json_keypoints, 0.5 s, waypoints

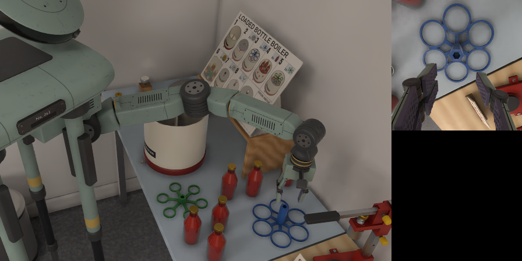R 491 -615 895, 0 1 -100, 49 -87 0, 55. Base. Camera -390 -830 1810, 65 43 -63, 59 -81 6
{"arm": {"points": [490.9, -615.3, 1014.8, 472.6, -581.9, 895.0, 509.4, -647.3, 894.7]}, "base": [0.0, 0.0, 0.000]}

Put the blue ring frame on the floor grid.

{"arm": {"points": [502.3, -607.9, 978.4, 473.1, -584.2, 858.4, 531.2, -631.6, 858.3]}, "base": [-0.1, -0.1, 0.000]}
